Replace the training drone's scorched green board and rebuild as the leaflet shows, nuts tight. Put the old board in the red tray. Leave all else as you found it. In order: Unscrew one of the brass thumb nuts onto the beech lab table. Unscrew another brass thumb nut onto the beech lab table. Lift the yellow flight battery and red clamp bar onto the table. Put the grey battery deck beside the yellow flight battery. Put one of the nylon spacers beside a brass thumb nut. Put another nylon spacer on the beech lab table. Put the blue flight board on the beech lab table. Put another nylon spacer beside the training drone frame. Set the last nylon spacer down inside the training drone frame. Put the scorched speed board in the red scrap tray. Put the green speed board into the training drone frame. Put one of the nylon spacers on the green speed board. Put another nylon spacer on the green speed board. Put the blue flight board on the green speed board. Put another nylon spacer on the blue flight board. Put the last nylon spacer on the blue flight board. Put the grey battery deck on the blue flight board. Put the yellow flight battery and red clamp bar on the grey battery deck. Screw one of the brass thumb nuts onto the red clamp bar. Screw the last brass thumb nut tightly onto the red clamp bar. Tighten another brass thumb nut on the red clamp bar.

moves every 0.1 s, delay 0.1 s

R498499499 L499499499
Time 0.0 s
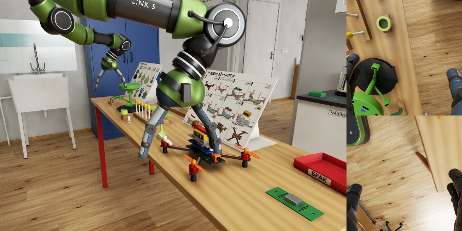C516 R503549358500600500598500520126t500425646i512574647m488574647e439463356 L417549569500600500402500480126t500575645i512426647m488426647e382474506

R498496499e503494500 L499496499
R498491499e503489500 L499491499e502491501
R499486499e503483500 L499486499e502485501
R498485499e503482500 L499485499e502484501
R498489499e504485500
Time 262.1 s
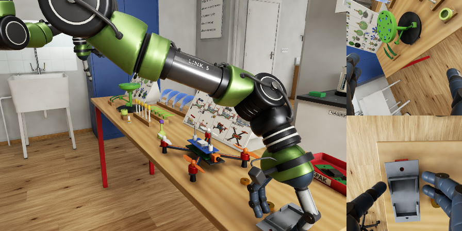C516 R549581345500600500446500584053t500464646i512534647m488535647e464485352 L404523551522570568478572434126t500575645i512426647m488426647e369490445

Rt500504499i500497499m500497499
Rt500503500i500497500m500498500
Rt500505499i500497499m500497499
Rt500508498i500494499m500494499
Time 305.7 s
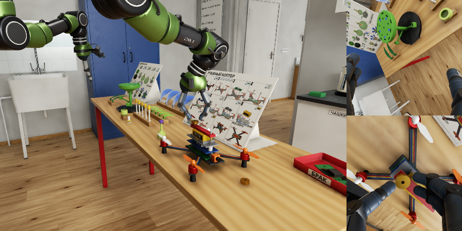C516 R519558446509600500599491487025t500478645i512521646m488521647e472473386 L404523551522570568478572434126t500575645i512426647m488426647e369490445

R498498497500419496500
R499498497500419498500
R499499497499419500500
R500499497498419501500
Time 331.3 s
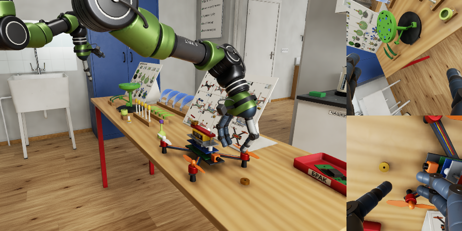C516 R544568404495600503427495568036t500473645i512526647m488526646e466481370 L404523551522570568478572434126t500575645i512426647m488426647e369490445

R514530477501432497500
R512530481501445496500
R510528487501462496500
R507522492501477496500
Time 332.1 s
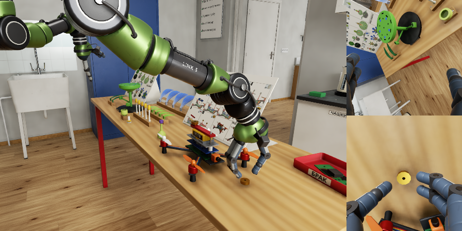C516 R550583396497600500402497482036t500473645i512526647m488526646e465483362 L404523551522570568478572434126t500575645i512426647m488426647e369490445

R499500499
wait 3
R499499500
R499499500500499500500
hold
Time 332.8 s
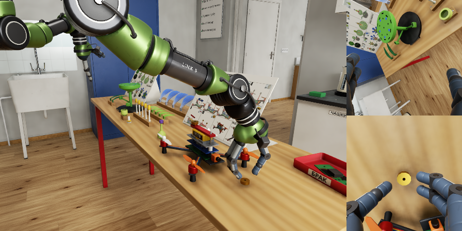C516 R550583396498600500402498482036t500473645i512526647m488526646e465483362 L404523551522570568478572434126t500575645i512426647m488426647e369490445

hold
R499500500500500500500
hold
hold
R500507500
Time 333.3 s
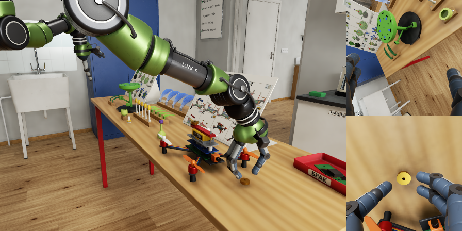C516 R550583396498600500402498481036t500473645i512526647m488526646e465483362 L404523551522570568478572434126t500575645i512426647m488426647e369490445

R501514500
R501519500
R501518500
R499513500
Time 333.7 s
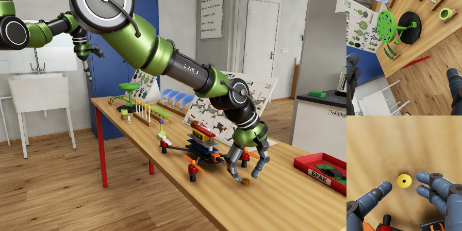C516 R550587396498600500402497481036t500473645i512526647m488526646e470481364 L404523551522570568478572434126t500575645i512426647m488426647e369490445

hold
hold
hold
R499500499
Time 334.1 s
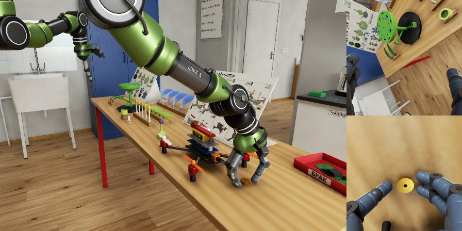C516 R550590396498600500402498481036t500473645i512526647m488526646e472480365 L404523551522570568478572434126t500575645i512426647m488426647e369490445

hold
hold
Rt500503500i500495499m500496500
Rt500510500i500494499m500490500
R499500499500500500500i500494500m500495500
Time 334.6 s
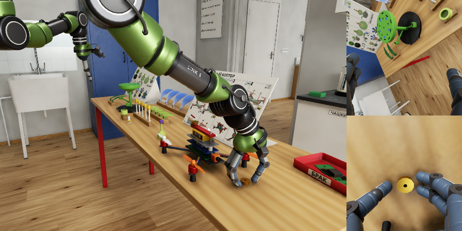C516 R550590396498600500402498481035t500473645i512525647m488525646e472480365 L404523551522570568478572434126t500575645i512426647m488426647e369490445

Rt500504500i500496500m500495500
Rt500503500i500496500m500497500
Rt500501500i500499500m500498500
Rt500506499i500497499m500496499
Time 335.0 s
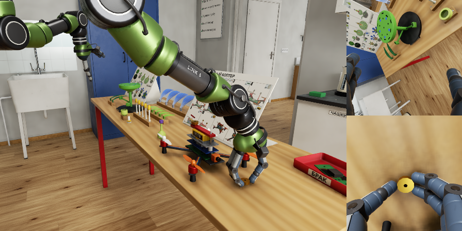C516 R550590396498600500402498481020t500481645i512519646m488518647e472480365 L404523551522570568478572434126t500575645i512426647m488426647e369490445

Rt500509497i500494498m500493498
Rt500510496m500492497
Rt500509497i500492498m500491497
hold
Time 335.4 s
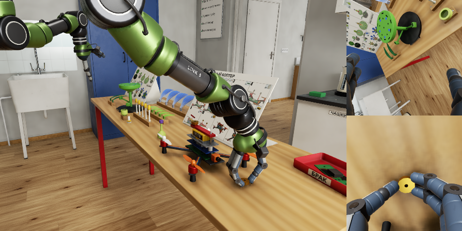C516 R550590396498600500402498481016t500484644i512517646m488517646e472480365 L404523551522570568478572434126t500575645i512426647m488426647e369490445

hold
hold
hold
R499498499
R499492499
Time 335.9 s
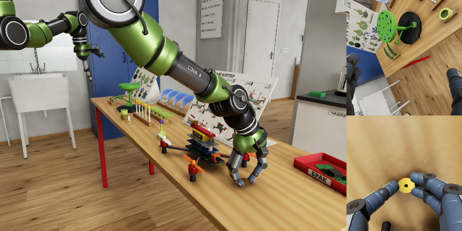C516 R550590396498600500402498481016t500484645i512517646m488517646e472480365 L404523551522570568478572434126t500575645i512426647m488426647e369490445

R499483500
R496469506500498500500
R490458512500495500500
R482449522500492500500
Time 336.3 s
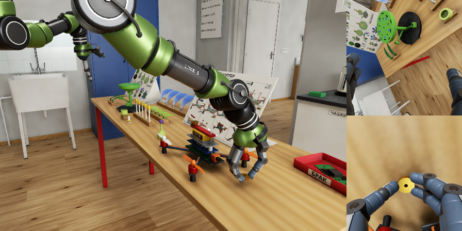C516 R549583397498600500402498480016t500484645i512517646m488516646e465483363 L404523551522570568478572434126t500575645i512426647m488426647e369490445

R475445530500489500500
R470445538500486500500
R467447542500484500500
R465453545500483500500
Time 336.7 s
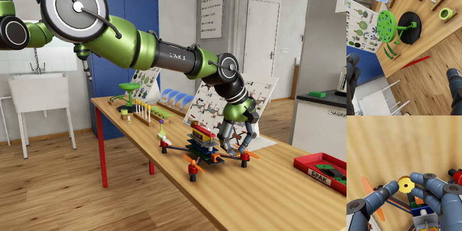C516 R542567407499600499405498468016t500484645i512517646m488516646e454487360 L404523551522570568478572434126t500575645i512426647m488426647e369490445

R465459545501483500500
R468471540500485501500
R473483533501487501500
R481497522500491501500
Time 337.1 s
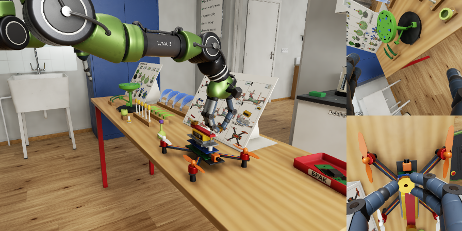C516 R533557419499600499411498454016t500484645i512517646m488516646e450488360 L404523551522570568478572434126t500575645i512426647m488426647e369490445

R489506513
R495508506
R498506502
hold
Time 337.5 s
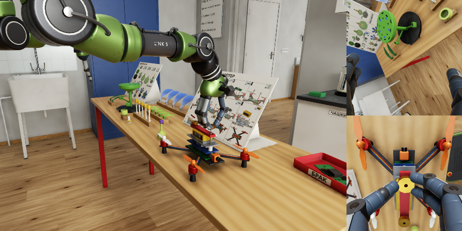C516 R530558424498600499414498449016t500484645i512517646m488516646e449488361 L404523551522570568478572434126t500575645i512426647m488426647e369490445

hold
hold
R500501499
R500503499
R500505500
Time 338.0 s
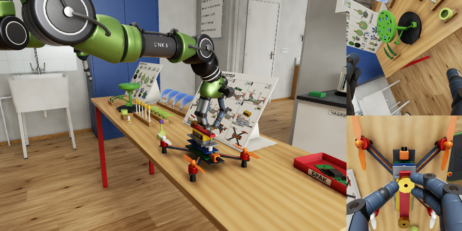C516 R530559424498600499414498449016t500484645i512517646m488516646e449488361 L404523551522570568478572434126t500575645i512426647m488426647e369490445

R500506499
R500506499
R500505499
hold
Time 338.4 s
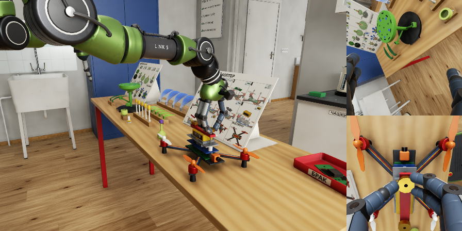C516 R530561424498600499414498449016t500484645i512517646m488516646e450488362 L404523551522570568478572434126t500575645i512426647m488426647e369490445

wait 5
R500500498
hold
hold
R499500497500505500500
R499500497500513500500
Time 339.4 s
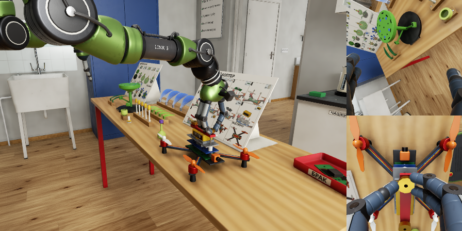C516 R530562424498600499414498449016t500484645i512517646m488516646e450488362 L404523551522570568478572434126t500575645i512426647m488426647e369490445

R499500497500527500500
R499500497500541500500
R499501497500556500500
R499501497500568500500m500494498
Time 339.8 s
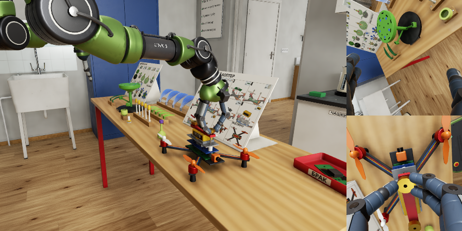C516 R530562424497600500404497474015t500483645i512516646m488516646e450487363 L404523551522570568478572434126t500575645i512426647m488426647e369490445

R499500497500576499500
R499500497499581499500
R499500497499584499500
R499500497499585500500
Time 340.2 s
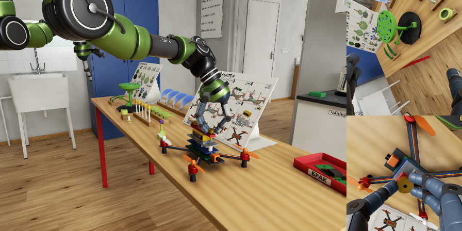C516 R530562423497600503412496547015t500483645i512515646m488516646e455485370 L404523551522570568478572434126t500575645i512426647m488426647e369490445

R499500497500585501500
R499500497501584501500
R498500497501584501500
R498500498501584501500
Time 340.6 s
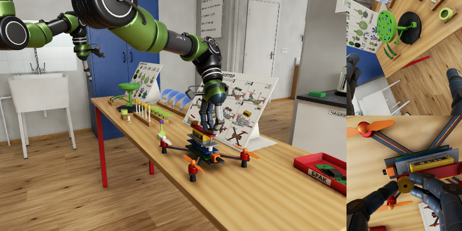C516 R530562423500600506480494598015t500483645i512515646m488516646e465479379 L404523551522570568478572434126t500575645i512426647m488426647e369490445

R498500498501584501500
R498500499501584501500
R498500499500585501500
R499500500500585501500
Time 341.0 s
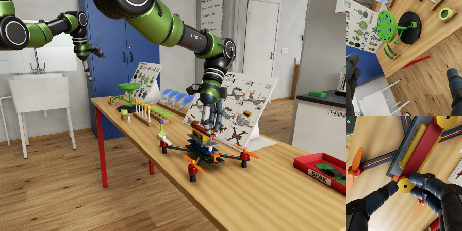C516 R529562423505600506561492579015t500483645i512516646m488516646e474473383 L404523551522570568478572434126t500575645i512426647m488426647e369490445

R499500500500585502500
R500500500500585503500
R501500500501585504500
R501500500502585504500
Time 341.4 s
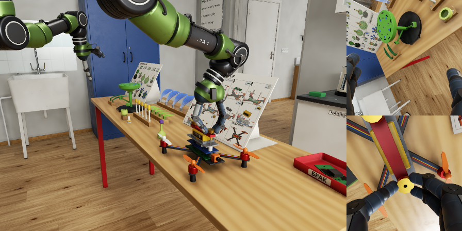C516 R529562423507600500600493504015t500483645i512516646m488516646e476474379 L404523551522570568478572434126t500575645i512426647m488426647e369490445

R501500499502585504500
R501500499503585503500
R501500499503585502500
R501500498503585501500
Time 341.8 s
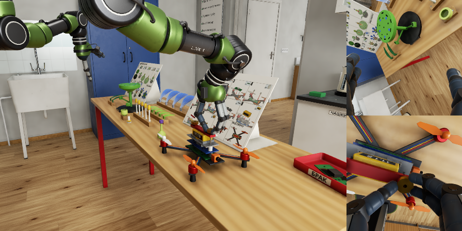C516 R529562424502600496568496427015t500483645i512515646m488515646e470479371 L404523551522570568478572434126t500575645i512426647m488426647e369490445

R501500498502585500500
R501500498502584500500
R501500498502579499500
R501500498502574498500
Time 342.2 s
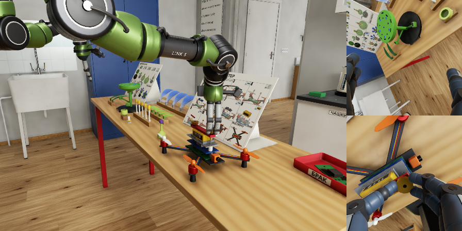C516 R529562424498600496488496401015t500482645i512515646m488515646e458485364 L404523552522570568478572434126t500575645i512426647m488426647e369490445

R501500499502562498500
R500499499502542498500
hold
Rt500511496i500496498m500496499
